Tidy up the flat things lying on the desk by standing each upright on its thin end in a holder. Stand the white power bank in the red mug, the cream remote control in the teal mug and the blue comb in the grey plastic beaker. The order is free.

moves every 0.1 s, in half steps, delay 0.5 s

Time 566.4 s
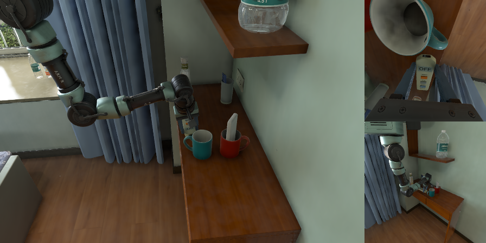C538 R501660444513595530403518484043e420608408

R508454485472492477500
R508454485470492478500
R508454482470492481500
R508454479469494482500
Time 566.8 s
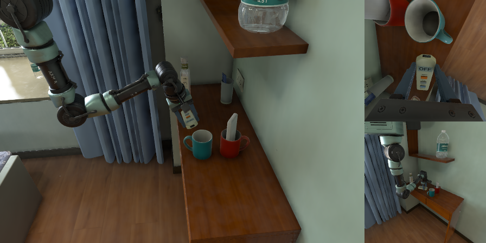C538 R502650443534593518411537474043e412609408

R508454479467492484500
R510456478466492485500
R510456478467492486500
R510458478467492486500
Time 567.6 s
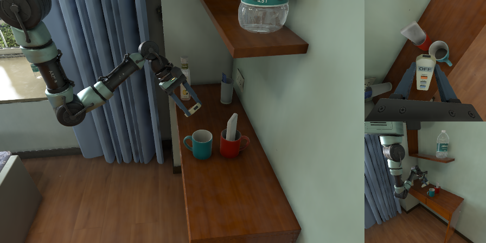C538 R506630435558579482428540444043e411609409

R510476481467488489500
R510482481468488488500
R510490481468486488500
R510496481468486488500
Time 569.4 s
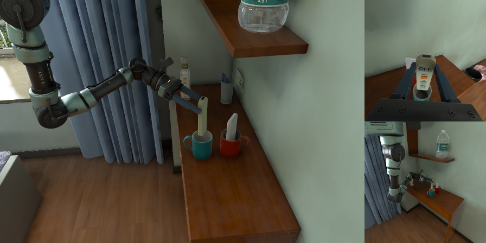C538 R512620422583535457455500411043e398608406

R500540500
R499544498
R499544498
R500540500
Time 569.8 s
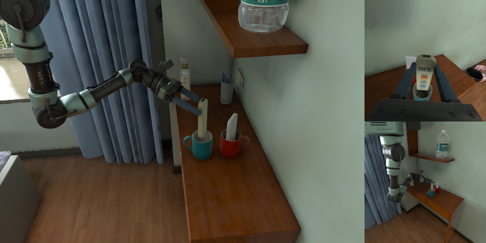C538 R512623422584535458455500411043e397608406

R500536500
R500530500
R500524500
R500518500
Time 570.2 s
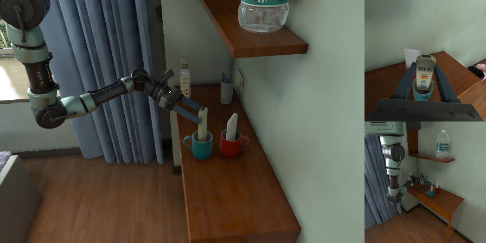C538 R512633422584535458455500411043e396608406

R498512501
R498508501
R501506502
hold
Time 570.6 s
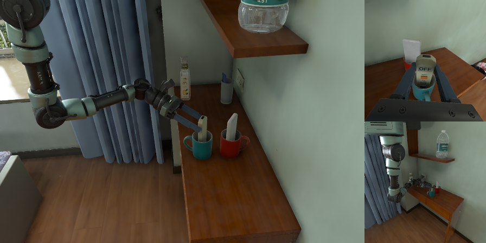C538 R512640422584535458455500411043e397608406

hold
hold
R500500500498500501528
hold
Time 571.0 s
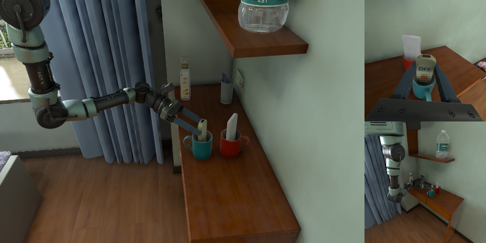C538 R512643422584535458455500411043e397608406

R500500500500500500500
hold
hold
hold
hold
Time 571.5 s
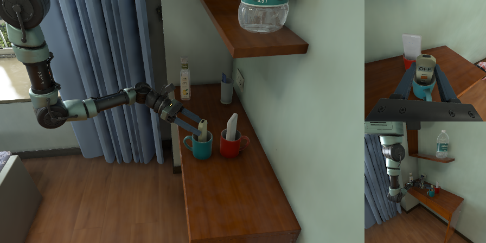C538 R512643422584535458455499411052e398608406

hold
R496494501
R490484504
R484470509
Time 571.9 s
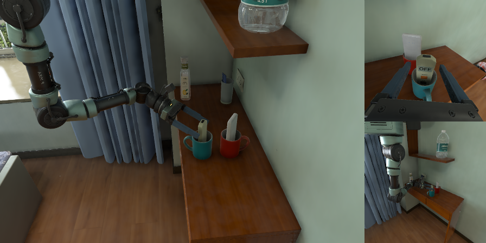C538 R512643422584535458455499411071e398608406

R476458513
R469446514
R465436517
R463432519e488496489
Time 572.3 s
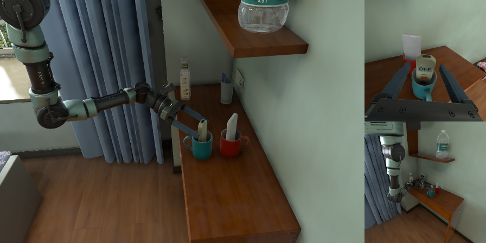C538 R512642422584535458455500411071e397608406

R465432517
R472446514
R481464509
R490482504
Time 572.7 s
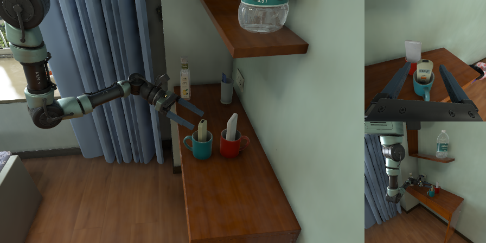C538 R506632425584535458455500410071e392607405

hold
hold
hold
R524506497503502503509
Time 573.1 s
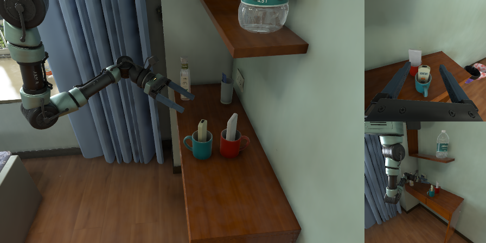C538 R499619428584535458455500410071e391607404

R549512492505502509500
R569516488508504515500
R579520487511504519500
R586522486514504522500
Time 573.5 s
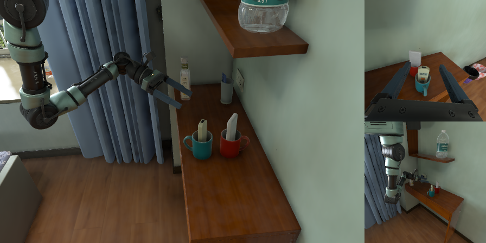C538 R498617429584535458455499411071e391607404

R589524486514504525500
R587524487513504524500
R580522488513504521500
R567518489509504516500
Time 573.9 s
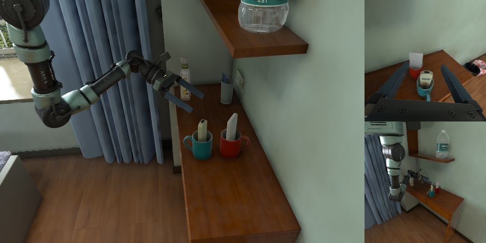C538 R512621426578545458453500412080e404609408

R553514491506502510500
R530508495505500506500
R510502499
R500500500500500500500
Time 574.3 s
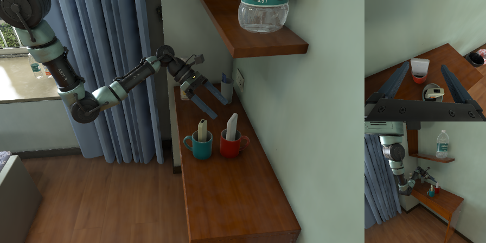C538 R531626423568562460449500414080e426607411

hold
hold
hold
R500512500
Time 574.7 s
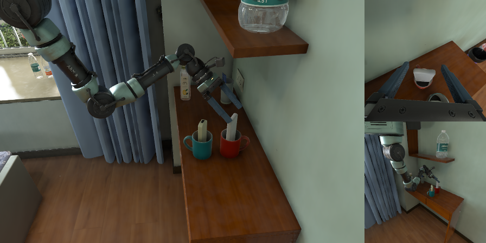C538 R539628422563567462448500414080e434605412

R500526500
R500534500
R500536500
R500530500
R500520500
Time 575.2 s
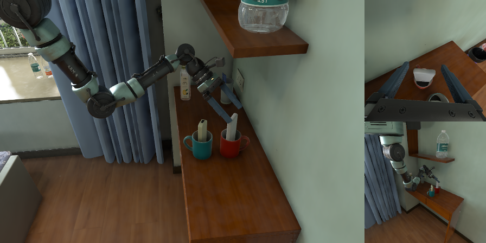C538 R538629422564567462448500414080e434605412

R500510500
hold
hold
R500500500500500500460
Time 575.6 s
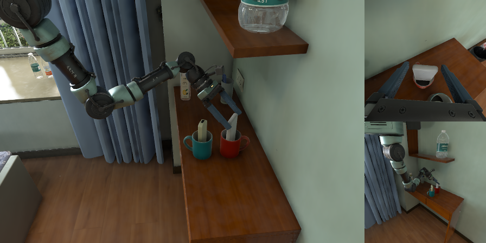C538 R539636422564567462448500414080e432605411

R500500500500500500460
R500500500500500500460
R500500500500500500460
R500500500500500500490
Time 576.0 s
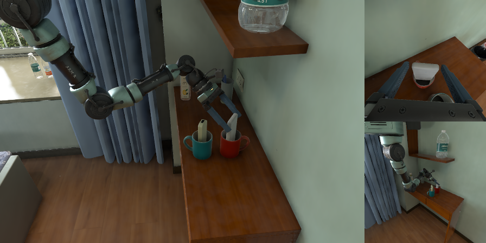C538 R539637422564567462448500414080e432605411

R500500500500500500490
R500500500500500500490
hold
hold
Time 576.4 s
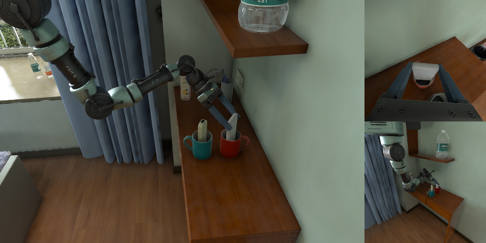C538 R539637422564567462448500414061e432605411

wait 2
R500502500500502500500
R500504500500508500500
R500508500500512500500
R500512500500512500500
R499516498500510500500
R499518498501512502500
R499522498501512502500
R497526497501510502500
R496530498501508502500
